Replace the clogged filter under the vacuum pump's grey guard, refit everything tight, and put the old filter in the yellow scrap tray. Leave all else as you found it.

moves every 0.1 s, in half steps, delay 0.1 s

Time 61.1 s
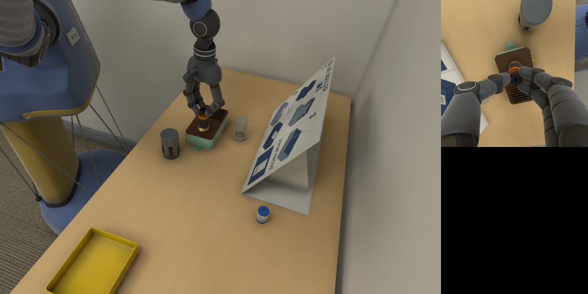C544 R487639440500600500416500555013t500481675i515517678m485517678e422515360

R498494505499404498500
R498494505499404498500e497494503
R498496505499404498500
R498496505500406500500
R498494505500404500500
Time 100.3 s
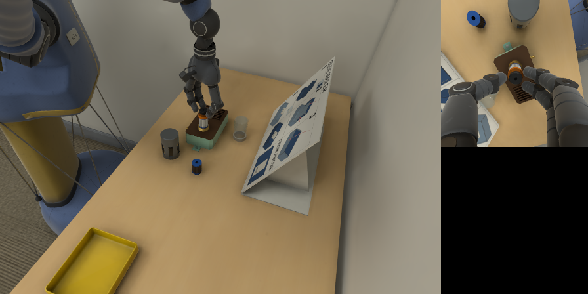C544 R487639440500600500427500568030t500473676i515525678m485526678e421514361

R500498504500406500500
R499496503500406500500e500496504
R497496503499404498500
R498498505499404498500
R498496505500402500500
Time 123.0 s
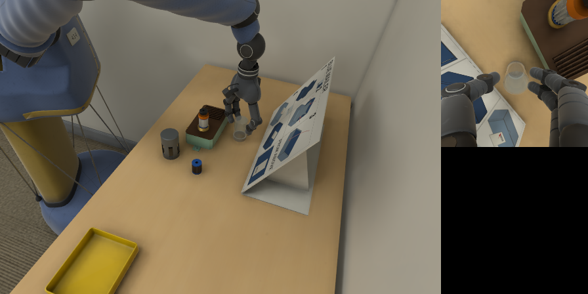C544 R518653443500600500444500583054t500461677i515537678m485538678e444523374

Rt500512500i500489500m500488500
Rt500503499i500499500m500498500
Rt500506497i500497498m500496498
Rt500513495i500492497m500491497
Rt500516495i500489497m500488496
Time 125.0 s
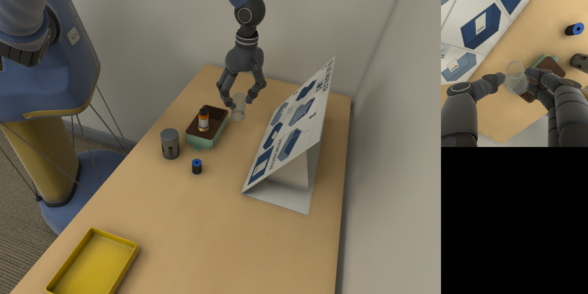C544 R514629443500600500409500459036t500471676i515529677m485529678e432504379

R462456502500400500500
R453462501500398500500e456468502
R449468500500396500500e454472498
R444476498498396501500e454474496
R442482499498396501500
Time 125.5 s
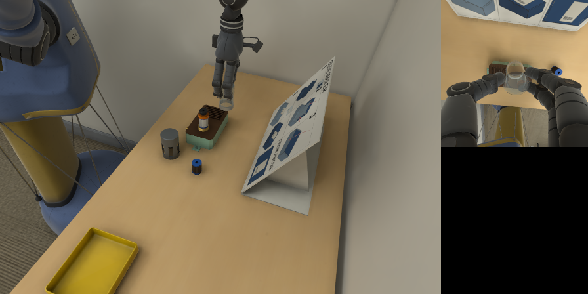C544 R503620442501600500481500402036t500471676i515529677m485529678e419494381

R442486499501398502500
R444492498501400502500
R445500497499402503500e464490490
R457508499498420501500e487514471
R474512499500446500500e509540451
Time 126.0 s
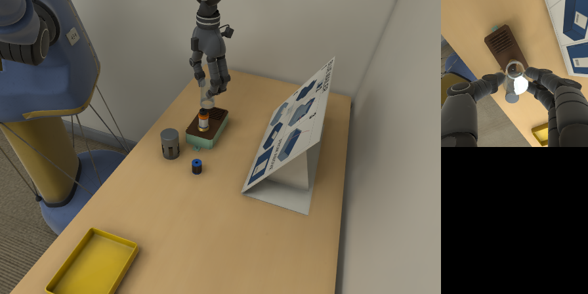C544 R488619441500600500567500426036t500471676i515529677m485529678e406488380

R489510500501470502500e517538461
Re511520483
hold
hold
hold
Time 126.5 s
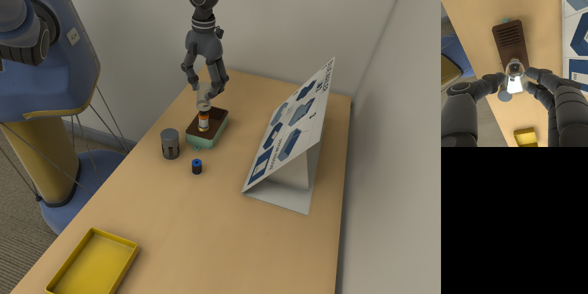C544 R486621441500600500580500440036t500471676i515529677m485529678e407493373

hold
R499504498e510516488
R499512498e516526479
R500516500e521530477
R498518501e519530478
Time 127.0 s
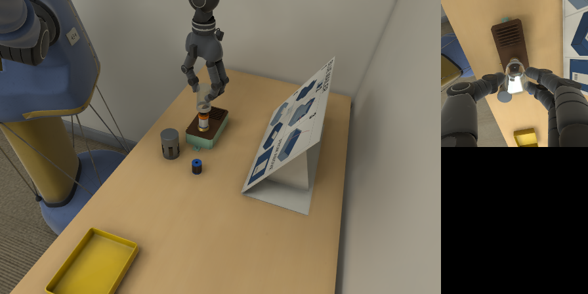C544 R486623441500600500580500440036t500471676i515529677m485529678e409495371

R497524503e520526484
R496532501e522522490
R496540501e524522491
R498548501e527526492
R498548501e525526493
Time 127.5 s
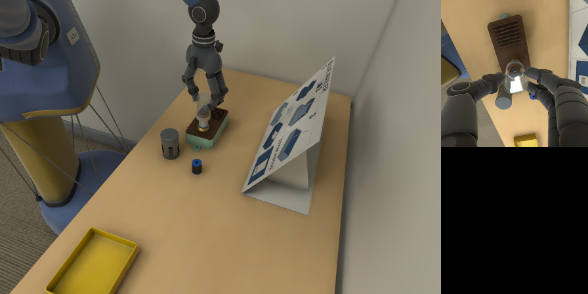C544 R486632441500600500580500440036t500471676i515529677m485529678e414501368

R498538501e523522493
R497524503e517516494
R497514503e511514494
R496506501
R498500501
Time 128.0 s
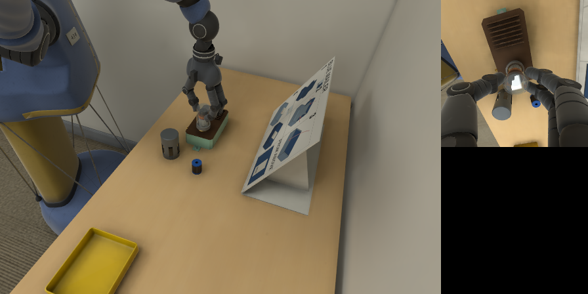C544 R486641441500600500580500440036t500470676i515529677m485529677e419505368

hold
hold
R500498500500528500500
R498498501500560500500
R498498501500580500500
R498498501500590500500
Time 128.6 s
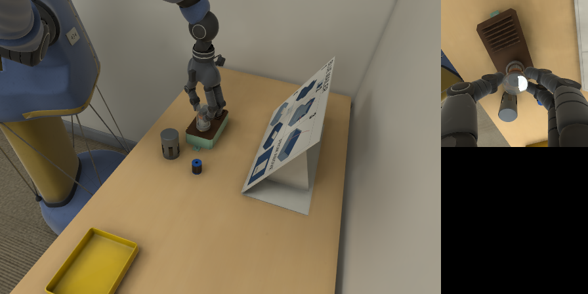C544 R486641441500600500566500424036t500470676i515529677m485529677e419506367

R498498501500596500500e508520486
R498498501500598500500e512536476
R498498501500596500500e512538476
R498498501500594500500
R496498501500594500500
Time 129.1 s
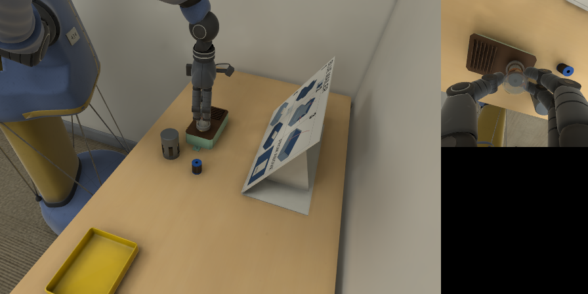C544 R487641441500600500485500401036t500470676i515529677m485529677e421511363

R496498501500596500500e506518489
R496498501500596500500
R496498501500596500500
R497498503500594500500e507520491
R497498503500594500500
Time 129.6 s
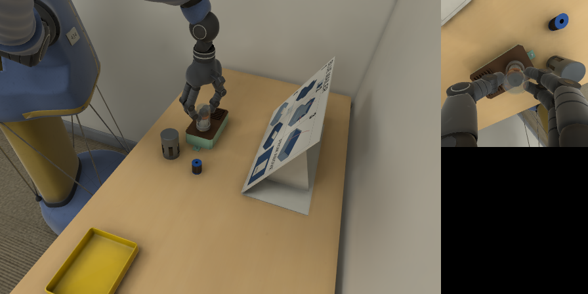C544 R487641441500600500414500449036t500470676i515529677m485529677e422514361

R497498503500596500500
R497500503500596500500
R497500503500594500500e506520489
R497498503500594500500
R497498503500596500500
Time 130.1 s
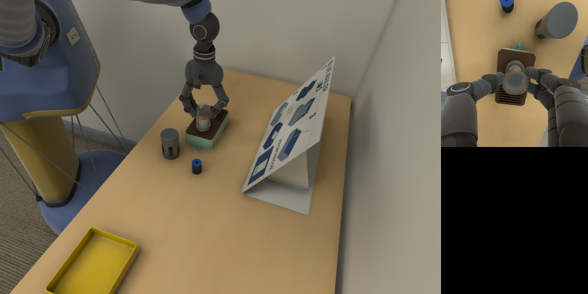C544 R487641440500600500410500543036t500470676i515528677m485528677e423518359

R497500503500596500500e505518490
R497500503500596500500
R497498503500596500500
R497500503500594500500e505518490
R499500503500594500500
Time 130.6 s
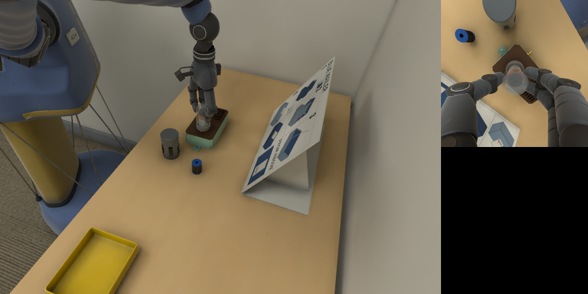C544 R487641440500600500468500595036t500470676i515528677m485528677e424520358

R499500503499596498500
R498500505499596498500e505518490
R499500503500594500500
R499500503500594500500
R499500503500596500500
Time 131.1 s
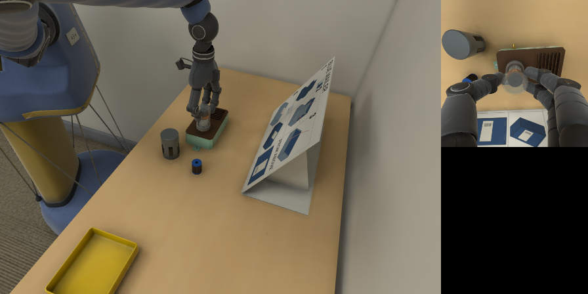C544 R487641440500600500552500585036t500470676i515528677m485528677e425523356

R499500503500596500500e501518487
R499500503500592500500
R499500503499582498500
R499500503499566498500t500511497i500493498m500492498
R499500503500538500500t500503500i500498500m500498500
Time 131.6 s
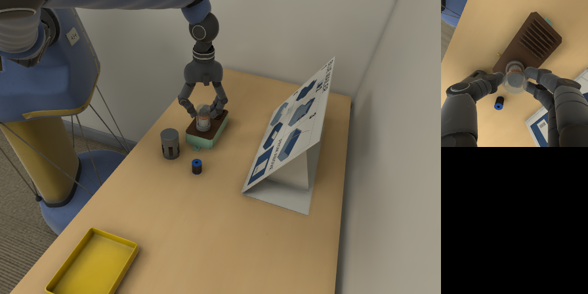C544 R486641440500600500599500517036t500470676i515528677m485528677e425524356

R498500501500506500500t500499500i500501500m500501500e501514491
R498500501500466500500t500498500i500502500m500502500
R498500501500434500500t500497500i500504500m500504500
R498496501500414500500t500496500i500504500m500505500
R498494501500408500500t500496499i500504500m500505500e497500499
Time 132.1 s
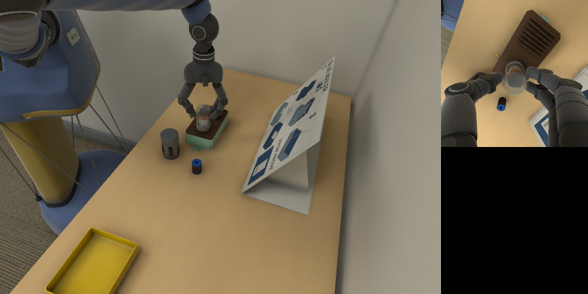C544 R487642440500600500597500525042t500466677i515531677m485531678e425525356

R499496503500406500500t500497500i500503500
R501498502500404500500
R501496502500406500500e498496501
R498496501500404500500
R498496501500404500500
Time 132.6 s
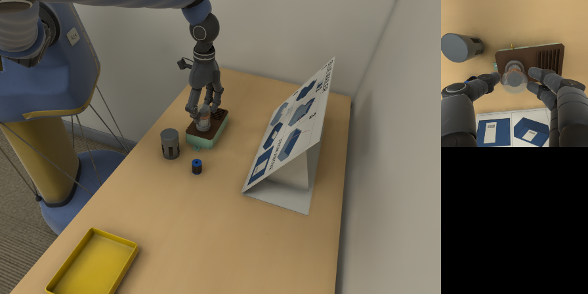C544 R487641440500600500543500590051t500462677i515535678m485536678e425522357

R499496503500404500500e498498501
R499496503500406500500e497488508
R499496503500406500500i500501500
R499494503499406498500
R499496503499406498500
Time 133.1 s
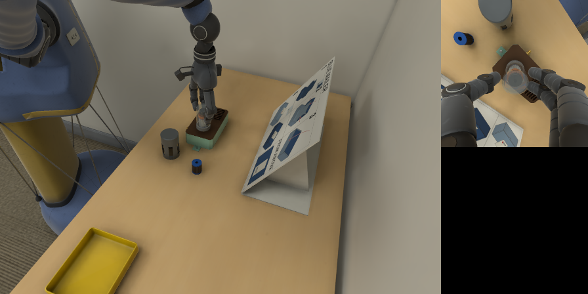C544 R487641440499600500456500590051t500462677i515535678m485536678e423518359

R499496503500404500500
R499496503500404500500e499494503
R498496501500406500500
R498496501500404500500
R497496503500404500500t500502500i500499500m500499500e497496503
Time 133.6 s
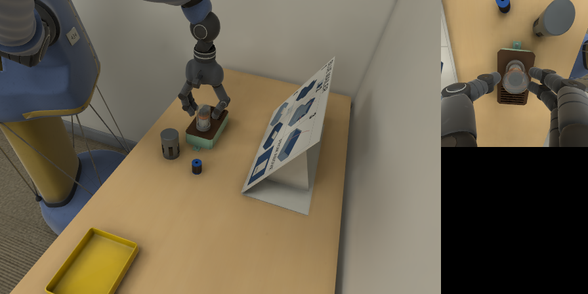C544 R487641440500600500403500523051t500462677i515536678m485536678e422514361

R497496503500412500500t500510500i500491500m500491500
R496498501500422500500t500512500i500489500m500489500
R498496501499446498500t500501500i500500501m500500501
R497496503499476498500t500505498i500499499m500498499
R496498501500516500500t500512495i500493497m500492497
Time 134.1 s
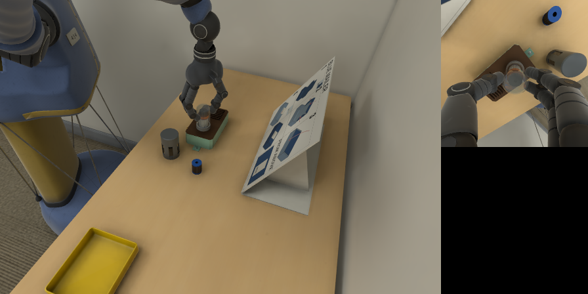C544 R487641440500600500413500451039t500469677i515530678m485530678e421511363

R498498501500552500500t500517494i500488496m500487496e506518487
R498498501500576500500e510536475
R498496501500588500500t500516495i500489498m500487497
R498496501500594500500
R497496503500596500500e506518487
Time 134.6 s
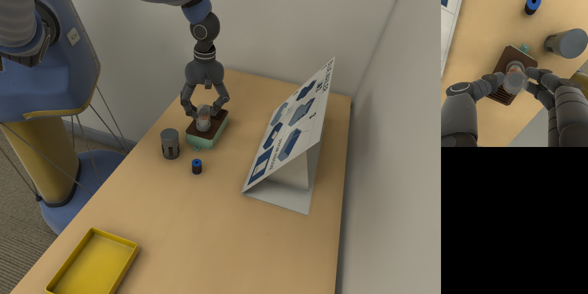C544 R487641440500600500400500497036t500471676i515529677m485529677e423516360

R497496503500596500500
R499498503499594498500
R499498503499596498500e503518490
R499496503500596500500
R499498503500596500500
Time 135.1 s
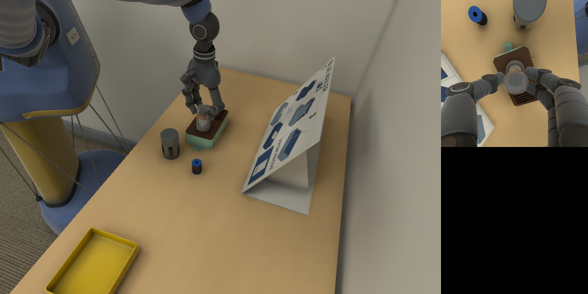C544 R487641440500600500435500576036t500470676i515529677m485529678e423518359

R499498503499594498500e505516490
R499496503499596498500
R499498503500596500500
R499498503500594500500e503516492
R499496503500596500500
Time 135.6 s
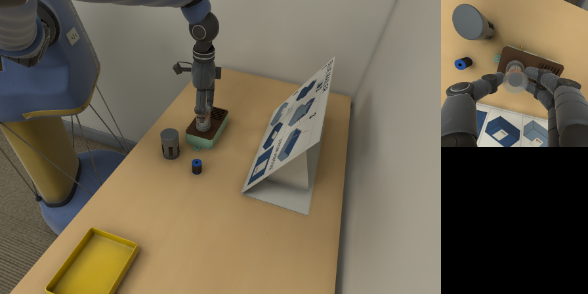C544 R487641440500600500518500598036t500470676i515529677m485529678e424521357

R499496503499596498500
R499498503499596498500e505516492
R499498503500596500500
R499498503500592500500
R499498503500584500500e502512495
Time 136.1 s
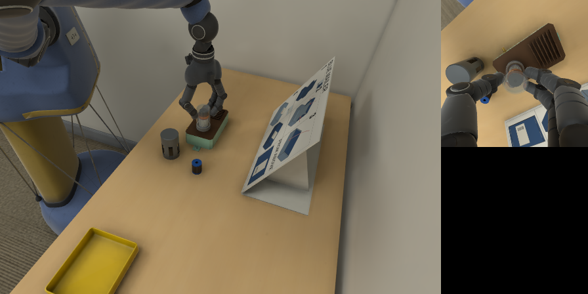C544 R486641440500600500588500548036t500470676i515529677m485529678e425524355

R499496503500570500500t500511497i500493498m500492498
R499496503500540500500t500503500i500498500m500498500
Rt500499500i500501500m500501500
R498498501t500498500i500503500m500502500
R498498501t500497500i500504500m500504500
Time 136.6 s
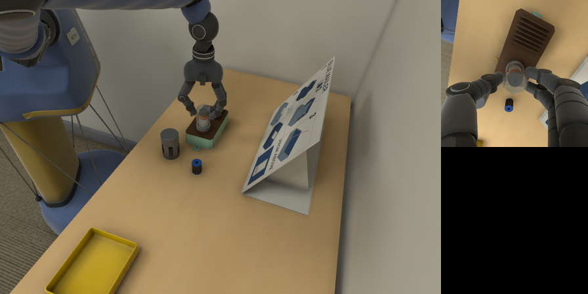C544 R486641440500600500600500500038t500468677i515529678m485530678e425525355

Rt500496500i500505500m500505500
Rt500496500i500504500
Ri500503500m500503500
R498498501500484500500
R498498501500454500500e500506496
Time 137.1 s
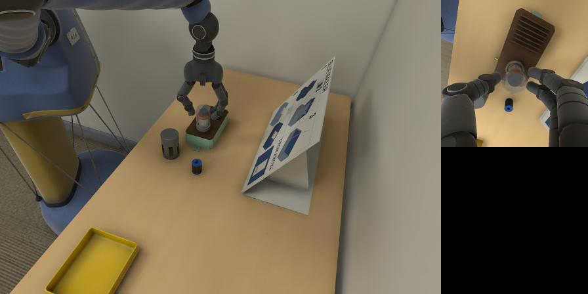C544 R486641440500600500600500500049t500463677i515535678m485535678e425525355

R498496501500430500500
R498496501500414500500
R498496501499406498500e496498501
R498496501499406498500
R500498500500406500500e497500497
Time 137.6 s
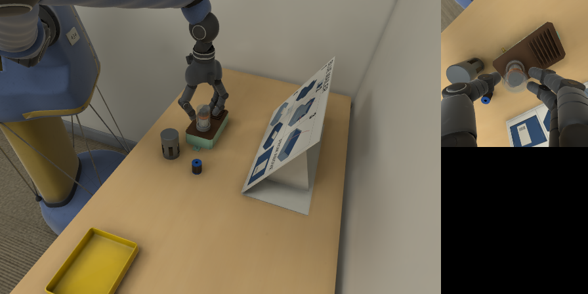C544 R487641440500600500579500561050t500463677i515536678m485536678e424523356

R500498500500404500500e495484508
R501498502500406500500
R499494503500406500500
R501496502500406500500
R501496502499404498500e499496503
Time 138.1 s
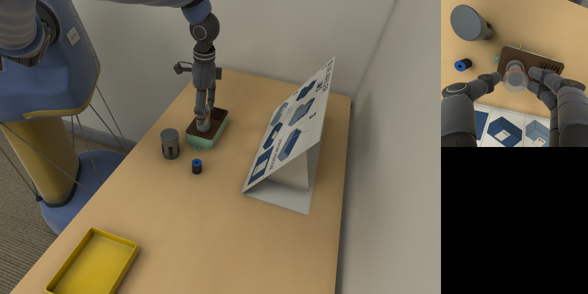C544 R487641440500600500503500600050t500463677i515536678m485536678e423519358

R501498502499404498500
R499498503500406500500
R499496503500406500500e500494504
R500496504500404500500
R500498504500404500500e500496504
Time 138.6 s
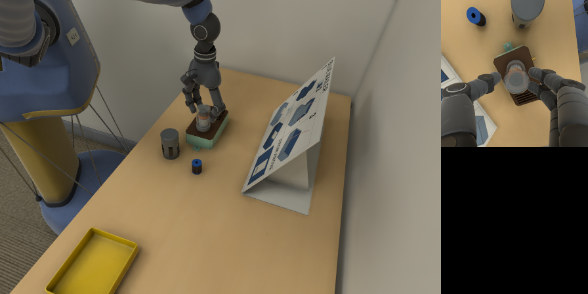C544 R487641440500600500425500566050t500463677i515536678m485536678e423516360

R498496505499406498500
R497496503499404498500
R497496503500406500500e500494504
R497498503500406500500
R497498503500404500500
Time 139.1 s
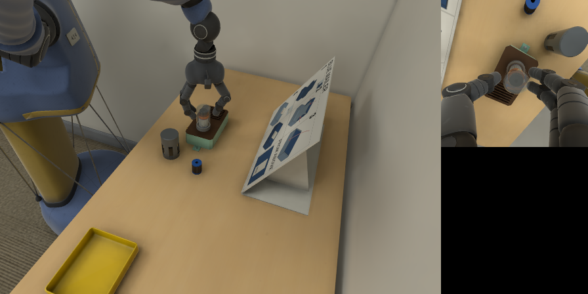C544 R487641441500600500402500482050t500463677i515536678m485536678e422512363

R497496503500404500500e500494504
R495496504500406500500
R497498503500404500500
R497498503500404500500e497494503
R496496501500404500500
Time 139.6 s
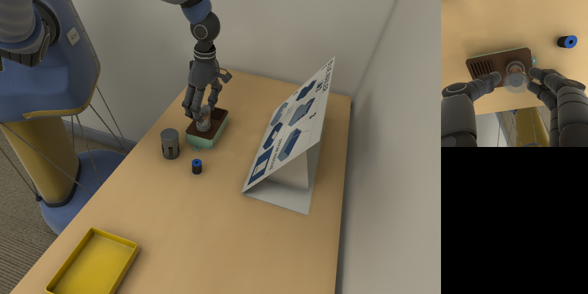C544 R487641441500600500452500412050t500463677i515536678m485536678e421509365

R494496502500406500500
R494496502500406500500e496494501
R496496501500406500500t500504500i500497500m500496500
R496498500500414500500t500512500i500489500m500488500
R496498501500428500500t500501500i500500501m500499500
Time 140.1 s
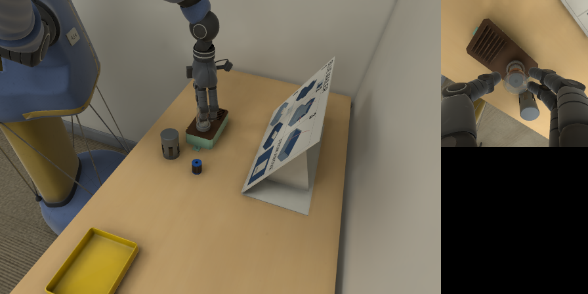C544 R487641441500600500538500407049t500464677i515535678m485535678e420506368

R497496503500454500500t500505498i500496499m500497499
R499496503500488500500t500510497i500492498m500492498
R499498503499528498500t500517494i500487496m500486496
R499498503499560498500t500515495e507524478
R501496502500580500500t500516495i500488497m500486496e512538470
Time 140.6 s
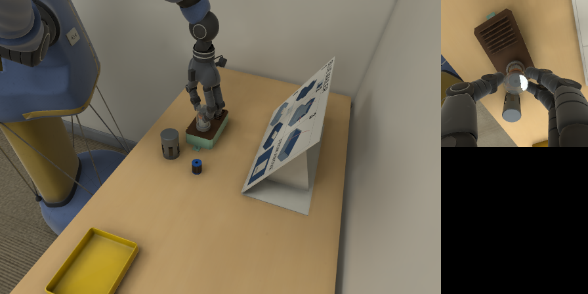C544 R486641441500600500561500421037t500470676i515529677m485530678e420504369

R501496502502590499500
R501498502500594500500
R499496503500596500500
R501496502500596500500e506520487
R501496502500596500500
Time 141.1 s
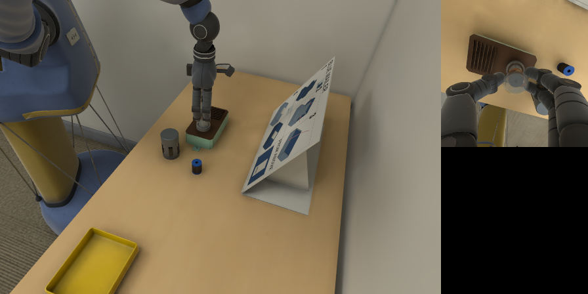C544 R487641441500600500475500403036t500471676i515529678m485530678e422511364

R499496503500596500500
R498496501499596498500e506518487
R498496501499596498500
R498498501500594500500
R498496501500596500500
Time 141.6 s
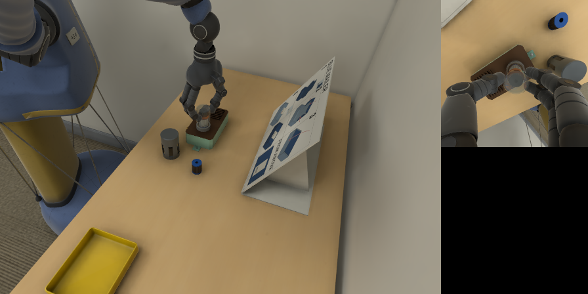C544 R487641441500600500409500459036t500471676i515529678m485530678e423514362

R498496501500596500500e504520488
R498496501500594500500
R498496501500596500500
R496496501500596500500e504518488
R496496501500594500500
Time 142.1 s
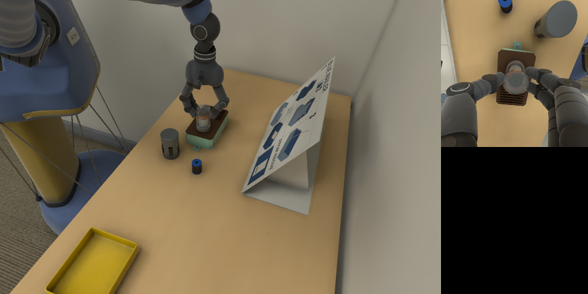C544 R487641440500600500407500537036t500471676i515529678m485530678e423516360

R496496501500594500500
R497496503499596498500e503516490
R497496503500596500500
R496496501500596500500
R497498503500596500500e503516490
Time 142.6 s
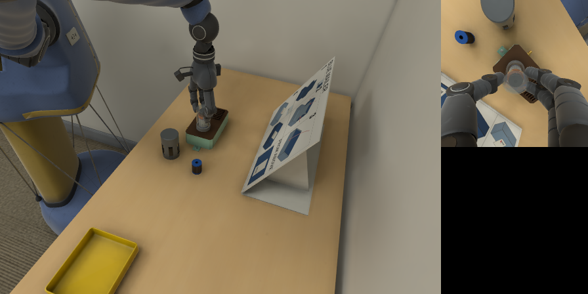C544 R487641440500600500470500596036t500470676i515529678m485529678e423520358

R497496503500594500500
R497496503500596500500
R497498503500596500500e503516490
R497496503500594500500
R497496503500594500500e502518489
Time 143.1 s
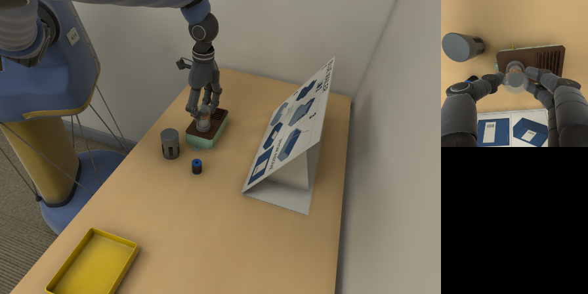C544 R486641440500600500556500583036t500470676i515529678m485529678e424522357

R497498503500596500500
R497496503500590500500
R497496503499582498500
R497498503499562498500t500508498i500494499m500493499e503514492
R497496503500530500500t500499500i500499500m500499500
